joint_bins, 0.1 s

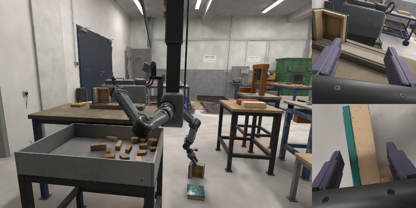R joints -55 -10 41 79 -27 -58 -5, -276 -349 167, -53 16 -83, 29 96 0, 72. L joints 72 75 -41 126 -21 28 -73, 430 135 1003, 27 -96 0, -96 -27 1, 72. Torso joints 18. Base. Camera -9 1448 1141, 10 -98 -18, -99 -10 1

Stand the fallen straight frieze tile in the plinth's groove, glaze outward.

122 125 128 142 120 123 135 196 128 128 128 128 128 128 128 196 128 128 128 128
